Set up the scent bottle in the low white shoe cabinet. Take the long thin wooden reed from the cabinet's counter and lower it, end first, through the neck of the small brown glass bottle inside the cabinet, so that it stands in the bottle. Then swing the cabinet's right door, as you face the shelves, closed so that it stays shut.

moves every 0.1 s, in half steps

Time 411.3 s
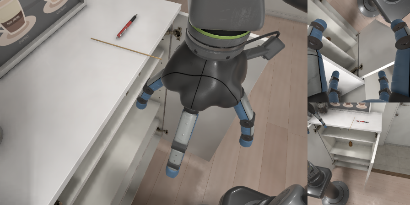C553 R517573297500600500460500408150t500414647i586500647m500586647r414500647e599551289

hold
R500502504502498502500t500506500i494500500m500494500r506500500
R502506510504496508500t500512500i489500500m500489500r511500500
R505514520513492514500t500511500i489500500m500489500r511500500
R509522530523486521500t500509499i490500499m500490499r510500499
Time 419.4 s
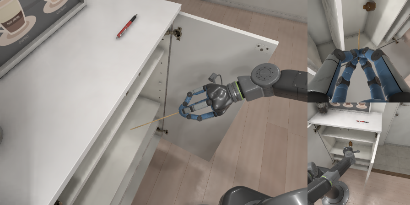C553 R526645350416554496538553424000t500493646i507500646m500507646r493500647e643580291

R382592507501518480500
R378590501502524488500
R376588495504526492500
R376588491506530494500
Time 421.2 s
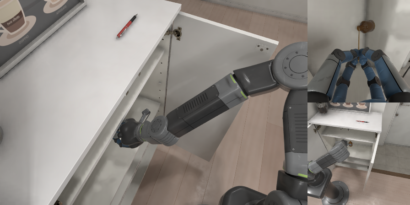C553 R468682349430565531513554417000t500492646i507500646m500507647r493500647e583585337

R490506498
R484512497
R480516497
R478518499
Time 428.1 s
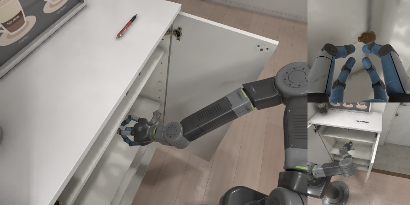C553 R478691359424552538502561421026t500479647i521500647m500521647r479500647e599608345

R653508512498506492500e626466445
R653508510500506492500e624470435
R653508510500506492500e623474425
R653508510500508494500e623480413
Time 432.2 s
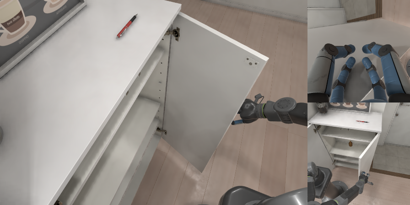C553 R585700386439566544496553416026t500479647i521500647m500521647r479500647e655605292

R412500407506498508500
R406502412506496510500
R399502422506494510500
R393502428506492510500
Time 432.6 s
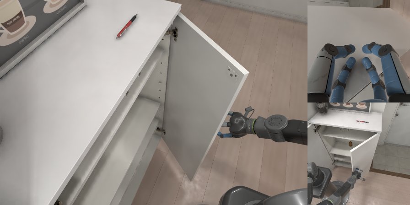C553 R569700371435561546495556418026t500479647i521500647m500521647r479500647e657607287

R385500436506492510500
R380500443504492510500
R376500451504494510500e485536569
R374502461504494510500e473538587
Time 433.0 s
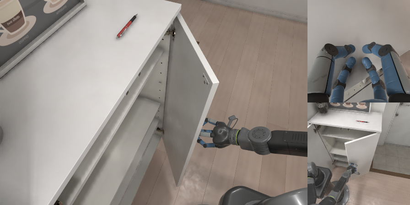C553 R549700361430555545495559419026t500479647i521500647m500521647r480500647e657613294

R379500471506494508500r499500500
R385500480504494508500
R393500488504494506500
R400500494502494504500
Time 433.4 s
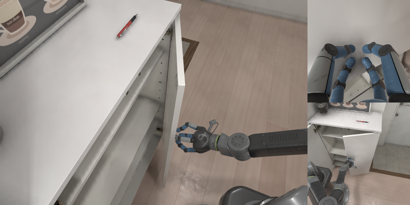C553 R529700357426551544495561421026t500479647i521500647m500521647r479500647e650619310

R408500500502494502500
R416500505
R426500509500496500500e441508568
R436500509e444504558
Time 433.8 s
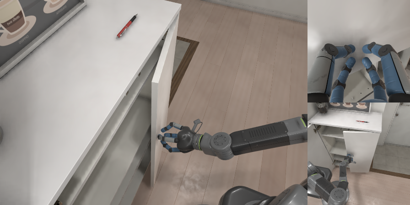C553 R514700357424550542497561421026t500479647i521500647m500521647r479500647e640622324

R448500510500498500500e452498546
R458500508500498500500e455492538
R470500507e463486529
R480500505e471484521
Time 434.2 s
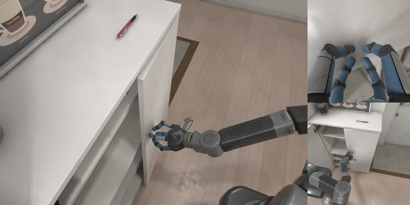C553 R506700359423550540498561421026t500479647i521500647m500521647r479500647e632621331

R490500502e484490511
Re492496504
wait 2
R498500502
R494500502
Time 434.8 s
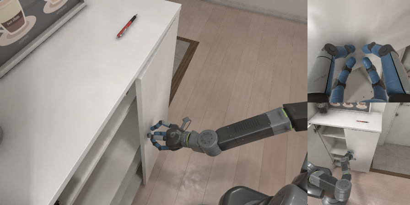C553 R505700359423550540498561421026t500479647i521500647m500521647r480500646e630620333

R490500504r498500501
R486500507
R484500507
R484500507r497499501
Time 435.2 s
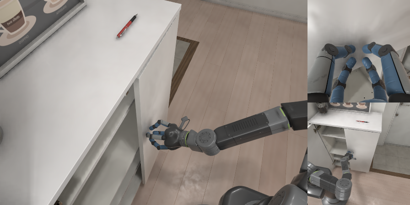C553 R503700360423550540498561421026t500479647i521500647m500521647r480501646e629620334

R484500507
R484500507
R484500507t500499500
R482500507r497498502
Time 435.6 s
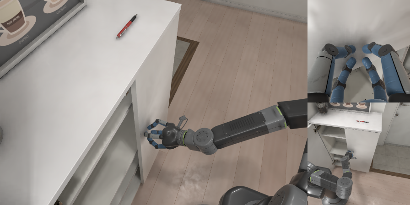C553 R501700361423550541498561421025t500480646i521500647m500521647r480501646e627620335

R500500500r496498502
Rt500497502
Rt500496502r494497503
Rr494497503
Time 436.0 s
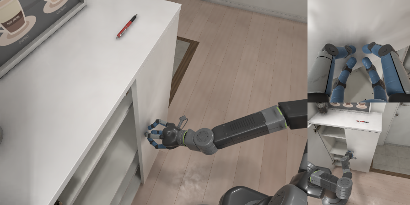C553 R502700360423550541498561421025t500480646i521500647m500521647r481500646e627621335

hold
Rt500496502r493497503
hold
R506500498
R520500491r493498502
R543500480r493498502
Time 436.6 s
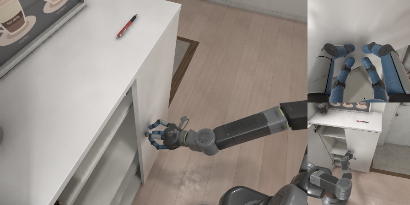C553 R503700360423550541498561421028t500477648i521500647m500521647r476498648e628621334

R567500469t500500499r497499501
R581500465t500502499r503501499e577496431
R579500467r504502498e573494427
R555500476r504502498e552494446
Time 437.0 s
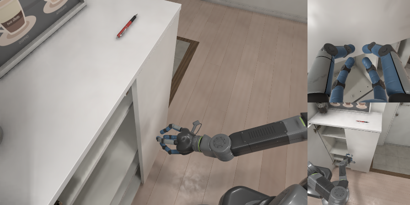C553 R516700354423550541498561421027t500478647i521500647m500521647r477499647e640620324

R530500487t500501500e527498469
Re510498490
hold
hold
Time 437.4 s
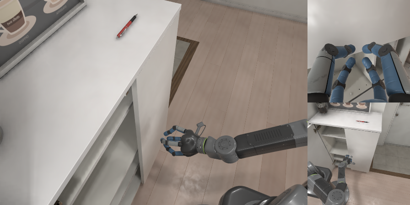C553 R518700353423550540498561421026t500479647i521500647m500521647r478500647e643620320

R500500500
hold
hold
hold
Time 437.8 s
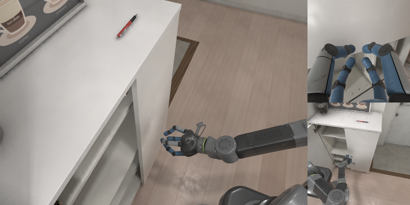C553 R518700353423550540498561421026t500479647i521500647m500521647r478500647e643620320

hold
hold
hold
hold
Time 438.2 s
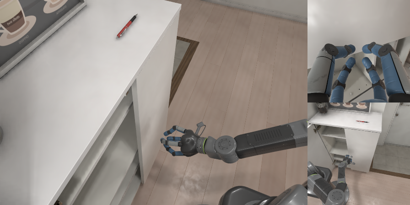C553 R518700353423550540498561421026t500479647i521500647m500521647r478500647e643620320

done
